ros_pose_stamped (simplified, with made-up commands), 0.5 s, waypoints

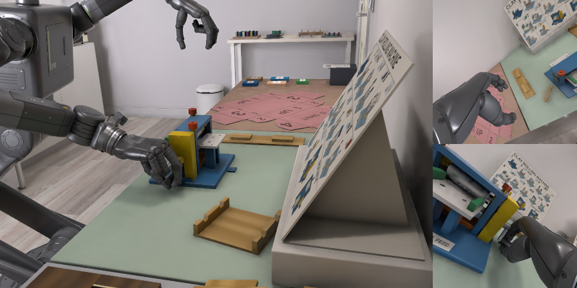R 466 -418 23, 44 -10 -89, 86 -24 45, 4, tips 13 38 122, 22 57 125, 6 56 124, -10 40 60, -21 36 56. L 513 -54 273, 0 0 -100, -97 25 0, 60, tips 15 -9 124, 24 -84 125, 6 -85 125, -10 -40 66, -21 -39 60. Base. Camera 596 -1222 402, -3 94 -34, 100 2 -5
right_pose: {position: {x: 0.4664, y: -0.4185, z: 0.0235}, orientation: {x: 0.772, y: 0.593, z: 0.148, w: 0.176}}
right_gripper: {position: 0.0036}
right_thumb: {thumb_x: 0.0131, thumb_y: 0.0377, thumb_z: 0.1225}
right_index: {index_x: 0.0218, index_y: 0.0567, index_z: 0.1253}
right_middle: {middle_x: 0.0058, middle_y: 0.0557, middle_z: 0.1241}
right_ring: {ring_x: -0.0096, ring_y: 0.0399, ring_z: 0.0597}
right_little: {little_x: -0.0206, little_y: 0.0364, little_z: 0.0557}
left_pose: {position: {x: 0.5126, y: -0.0537, z: 0.2728}, orientation: {x: -0.611, y: 0.792, z: 0.002, w: 0.001}}
left_gripper: {position: 0.0603}
left_thumb: {thumb_x: 0.0153, thumb_y: -0.0090, thumb_z: 0.1242}
left_index: {index_x: 0.0240, index_y: -0.0840, index_z: 0.1253}
left_middle: {middle_x: 0.0060, middle_y: -0.0846, middle_z: 0.1250}
left_ring: {ring_x: -0.0095, ring_y: -0.0400, ring_z: 0.0660}
left_little: {little_x: -0.0213, little_y: -0.0392, little_z: 0.0596}
base: {forward: 0.0000, left: 0.0000, turn_left: 0.000}

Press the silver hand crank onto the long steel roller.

right_pose: {position: {x: 0.4651, y: -0.4265, z: 0.0294}, orientation: {x: 0.767, y: 0.599, z: 0.144, w: 0.182}}
right_gripper: {position: 0.0000}
right_thumb: {thumb_x: 0.0146, thumb_y: 0.0449, thumb_z: 0.1200}
right_index: {index_x: 0.0228, index_y: 0.0549, index_z: 0.1243}
right_middle: {middle_x: 0.0058, middle_y: 0.0540, middle_z: 0.1223}
right_ring: {ring_x: -0.0098, ring_y: 0.0400, ring_z: 0.0594}
right_little: {little_x: -0.0200, little_y: 0.0363, little_z: 0.0557}
left_pose: {position: {x: 0.5122, y: -0.0541, z: 0.2729}, orientation: {x: -0.611, y: 0.792, z: 0.002, w: 0.002}}
left_thumb: {thumb_x: 0.0152, thumb_y: -0.0093, thumb_z: 0.1242}
left_index: {index_x: 0.0239, index_y: -0.0834, index_z: 0.1253}
left_middle: {middle_x: 0.0060, middle_y: -0.0848, middle_z: 0.1251}
left_ring: {ring_x: -0.0095, ring_y: -0.0400, ring_z: 0.0661}
left_little: {little_x: -0.0211, little_y: -0.0393, little_z: 0.0597}
base: {forward: 0.0000, left: 0.0003, turn_left: 0.000}
